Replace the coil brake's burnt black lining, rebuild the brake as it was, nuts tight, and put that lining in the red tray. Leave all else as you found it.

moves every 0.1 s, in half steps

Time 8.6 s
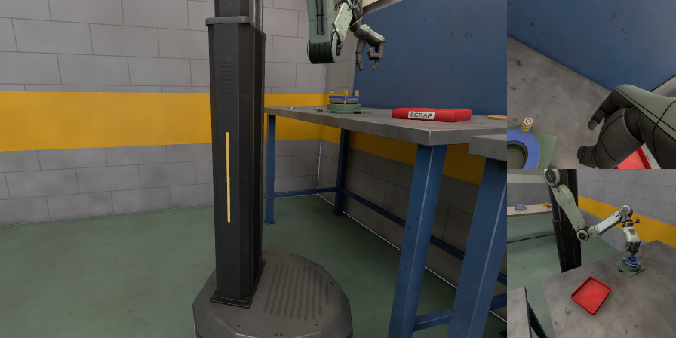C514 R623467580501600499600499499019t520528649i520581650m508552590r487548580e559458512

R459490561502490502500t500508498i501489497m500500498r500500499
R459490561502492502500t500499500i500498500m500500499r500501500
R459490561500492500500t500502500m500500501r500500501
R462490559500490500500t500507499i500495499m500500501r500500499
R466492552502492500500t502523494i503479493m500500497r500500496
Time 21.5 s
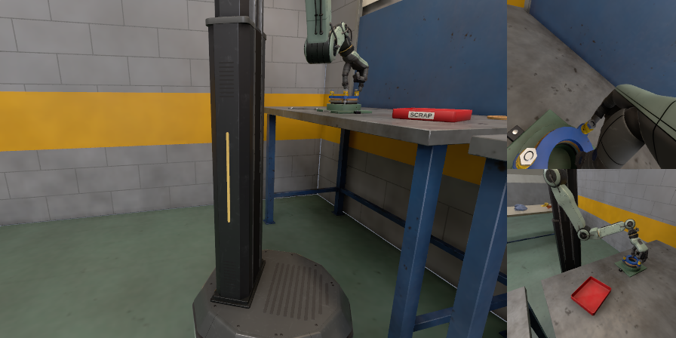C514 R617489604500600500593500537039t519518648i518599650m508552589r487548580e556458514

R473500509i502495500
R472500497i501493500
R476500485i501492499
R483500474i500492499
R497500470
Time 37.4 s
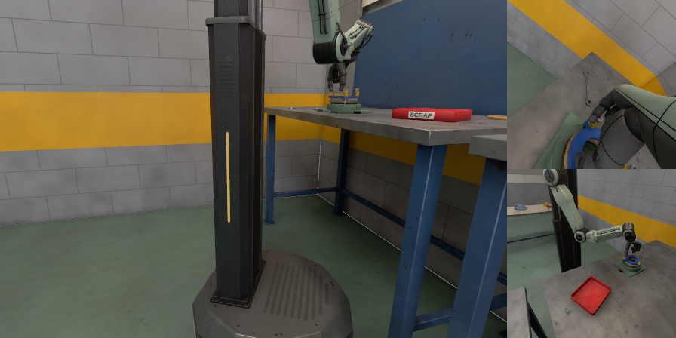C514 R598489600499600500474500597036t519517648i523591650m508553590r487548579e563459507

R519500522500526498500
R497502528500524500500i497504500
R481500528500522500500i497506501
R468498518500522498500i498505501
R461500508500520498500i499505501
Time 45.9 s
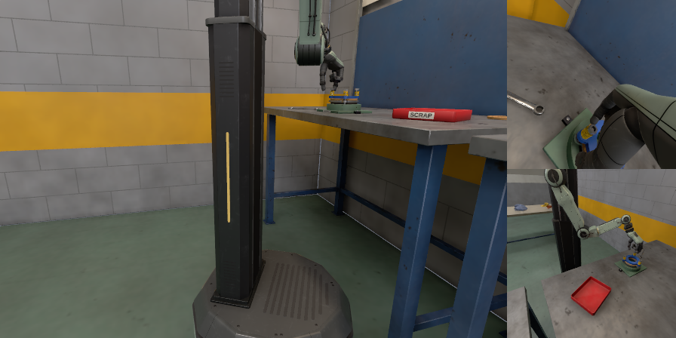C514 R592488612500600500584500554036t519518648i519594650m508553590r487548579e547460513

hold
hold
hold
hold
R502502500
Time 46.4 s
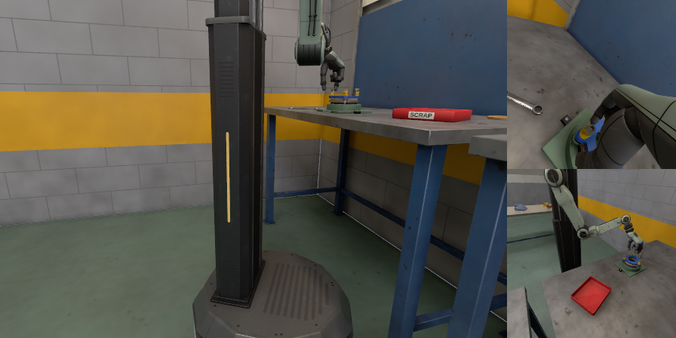C514 R592488611500600500585500553037t519517648i519595650m508553590r487548579e547460513

hold
R500500500
hold
hold
hold
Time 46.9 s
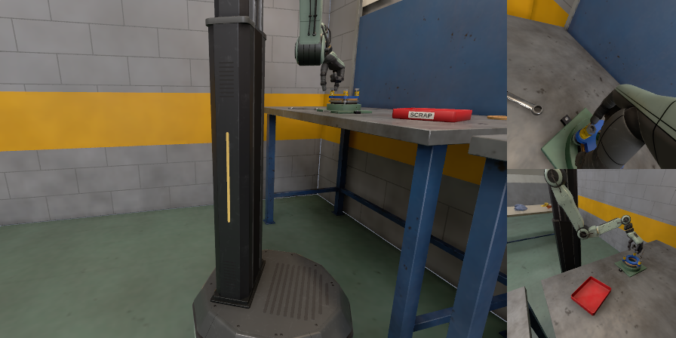C514 R592489611500600500585500553037t519517648i519595650m508553590r487548579e547460513

R500488500t500504501i500496500
R500476500t500507501i500493500
R500472500500504500500t500510500i500490500
R500474498500510500500t501511500i501489500
R501476494500516500500t501503499i501496499
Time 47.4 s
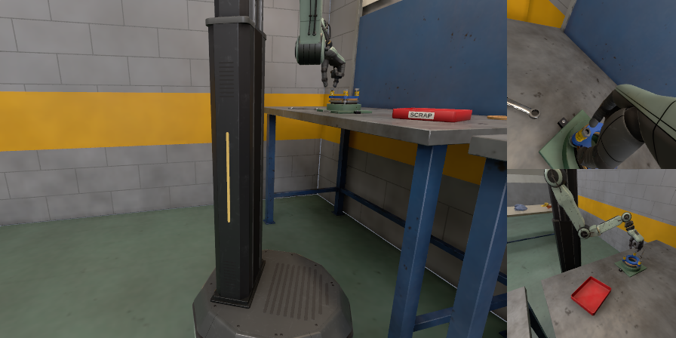C514 R592483611500600500587500550022t519527649i520585650m508553590r487548579e548459515

R507478487500520500500t501515496i502484496m500500497r500500498
R511484473498526500500t499500500i500497500m499500500r500500501
R516492460498530500500t500500501r500500501
R521498453500532500500t500497501i500503501m500500501r500500501
R522502447500534500500t502517496i503484496m500500498r500500497
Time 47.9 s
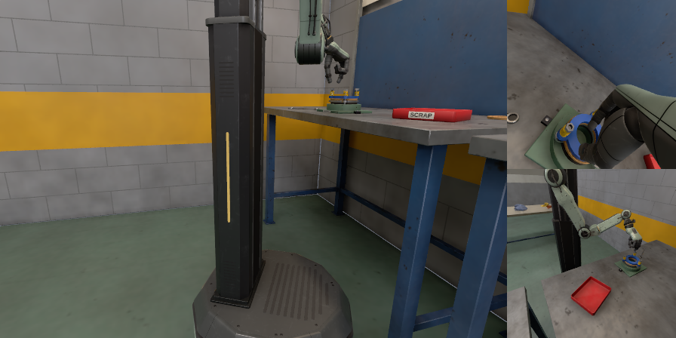C514 R596480603500600501596500526015t520532648i521579650m508553589r487548580e548459515

R522502445498534498500t500501500i500501500m500500501r500500499
R522504447498534498500t500504500i500498500m500500501
R520506449498534500500t499492502i498510502r500500502
R519508454498532500500i499505501
R514512466498528500500
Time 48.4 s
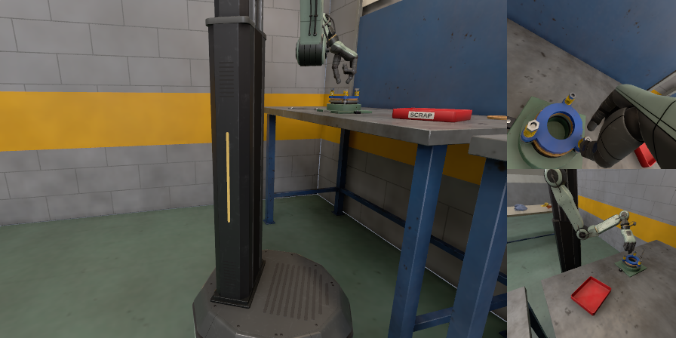C514 R602481588500600500600500494011t520535648i521578650m508553590r487548580e548461511

R510518479498524500500
R505520489500520500500
R501520494500514500500
R500518498500508500500
R500518500
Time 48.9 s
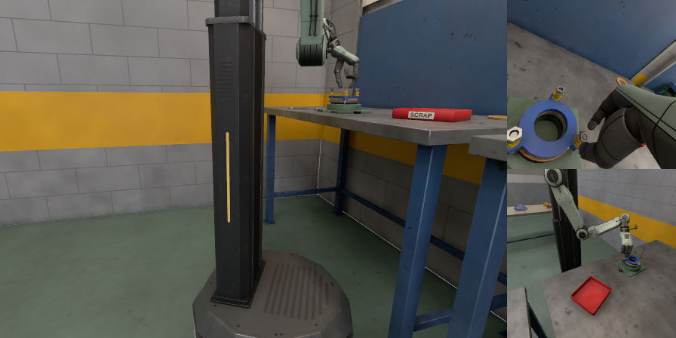C514 R603486585500600500597500477013t519533648i521579650m508553590r487548580e549461511

R500518500
R500516500
R500510500
hold
hold
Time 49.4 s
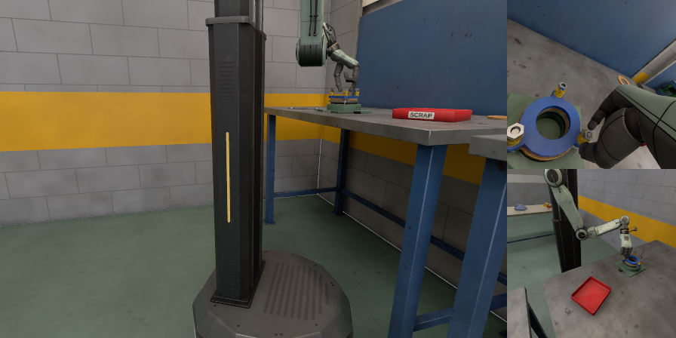C514 R603490585500600500597500477013t519533648i521579650m508553590r487548580e548461511

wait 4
R500498498
hold
hold
hold
Rt500503500i500498500
Rt500505500i500496500
R498500500500498500500
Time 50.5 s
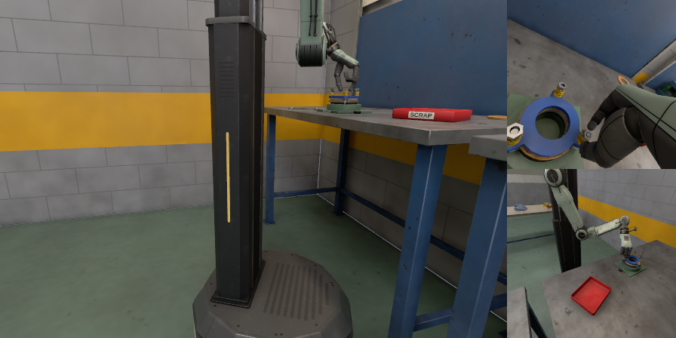C514 R603489585500600500597500477010t520536648i521577650m508553590r487548580e548461510

Rt500504500i500496500
R500500500500496500500t500503500i500496500
R500500500500494500500t500503500i500501500
R500500500500494500500t500503500i500501500
R500500500500490500500t500504500
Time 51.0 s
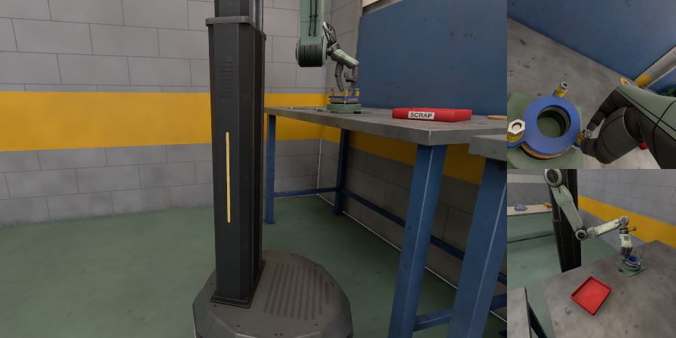C514 R603490585500600500598500482005t520540649i521575650m508553590r487548580e548462509

R500500500500478500500t500506498i501491498m500500499r500500499
R502500498500462500500t502520492i504477492m500500496r500500497
R502500498500444500500t504533485i507465484r500500496
R502500498500430500500t504536483i507463482m500500496
R500500498502426500500m500500496r500500497
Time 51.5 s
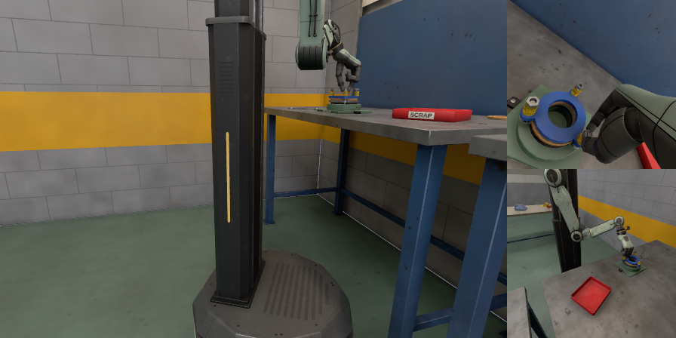C514 R604490585500600499597500525001t520543648i521572649m508553586r487548576e547465499

R500500500502426500500i507465483m500500496r500500497
R502500500502428500500m500500496r500500497
R502500498500430500500t507535483m500500496r500501497
R502500500500432500500r500501497
R502500500502432502500m500500497r500501497
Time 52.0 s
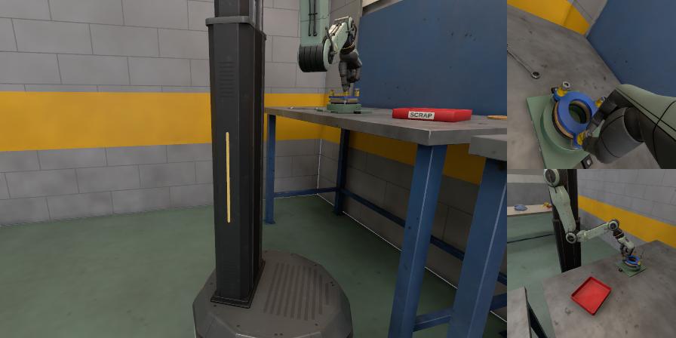C514 R604490585501600499559500581000t518543648i521572649m508553579r487549571e548467491

R502500500502432502500m500500497r500501497
R502500500500430502500
R500500502500428502500m500501498r500501498
R500500502500444500500
R500500500500474500500
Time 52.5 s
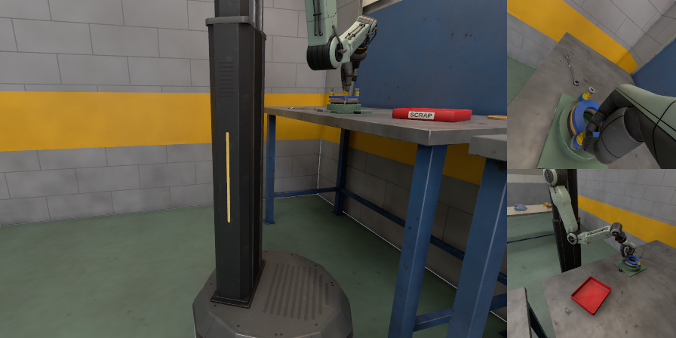C514 R604490585501600501500499600001t518543648i521572649m508554576r487551568e556465494

hold
hold
hold
Rt508536483r500501500
hold
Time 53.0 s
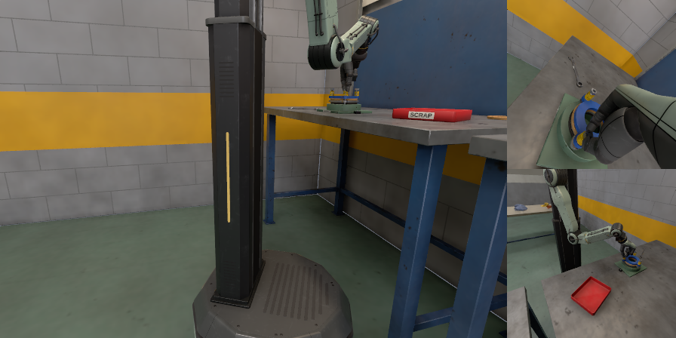C514 R604490585501600501498499600001t518543648i521572649m508554576r487551568e557465495

Rt507532486i506468485
Rt503515495i502485495
R500500500t499500500i499500500r500499500
Rt500499500i500501500
hold
Rt501500500i500500499
Rt501499500i500501500
Rt501494500i499506500m500500502r500499502
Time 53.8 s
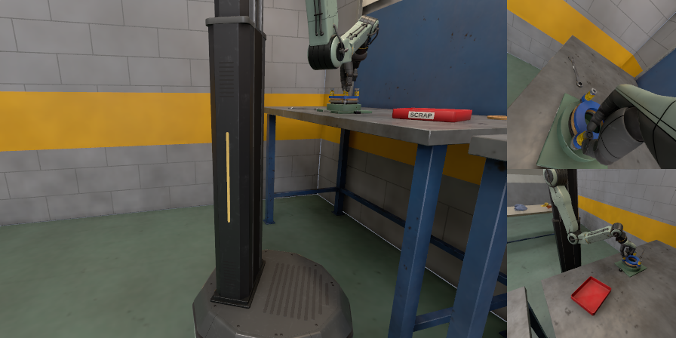C514 R604490585501600500498500600006t518539648i521575650m508554576r487551568e557465495

Rt501488500i498511500r500499506
Rt501486500i498513500m500499508r500499506
Rt501488500i499512500m500497507r500499507
Rt501489500i500511500m500499509r500499506
Rt500492500m500500506r500499505
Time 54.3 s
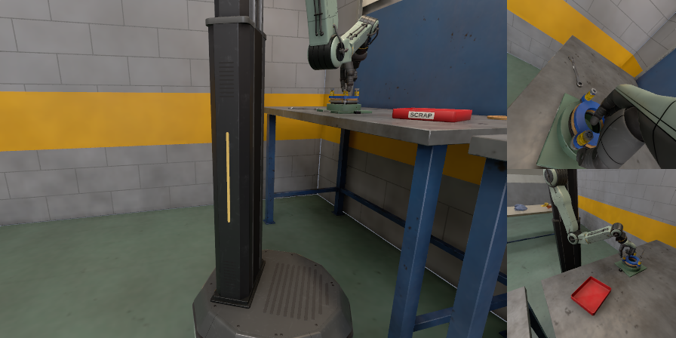C514 R604490585501600500498500600032t520521648i519593650m508552586r487549578e557465495

hold
Ri500500501m500500502
Ri500499500
Rt500499501i500499500
R499500490
R498498478
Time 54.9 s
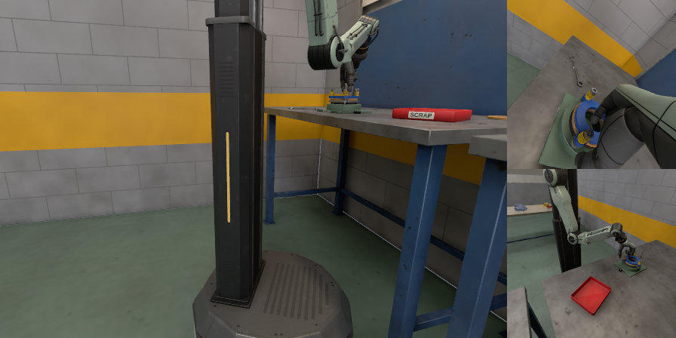C514 R604490584501600500498500600037t519517649i520594650m508552589r487548579e556465494

R499498472
R499500472
R492500479500504500500
R480500484498508502500
R478500482498510500500
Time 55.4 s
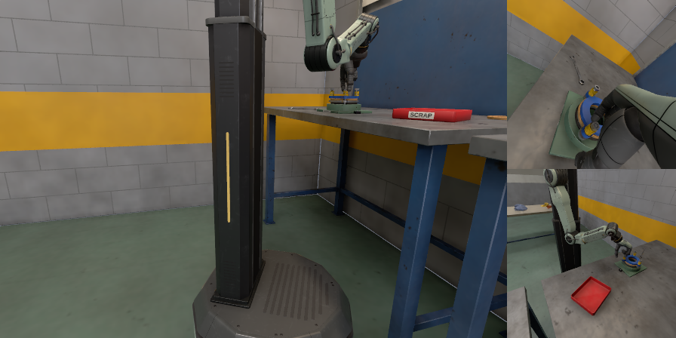C514 R601489578500600500502500600039t519517649i519599650m508552589r487548579e553467490

R483500476500512500500i500494500
R495500472500512500500i500493500
R509502475500514500500i500493500
R520502484500514500500i500494500
R528500495498514500500i499498500
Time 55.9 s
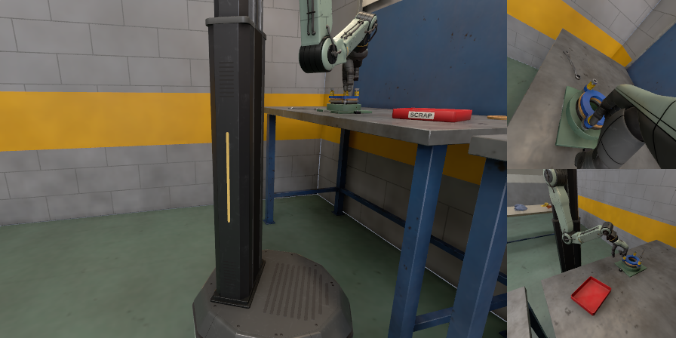C514 R602489572500600501514499599035t519517649i520590650m508552589r487548579e548468485

R523500509498512500500i499501500
R514500519500512500500i499502500
R505500524500512500500i499505500
R495500529500512500500i499508500
R481500528500512500500i499510500
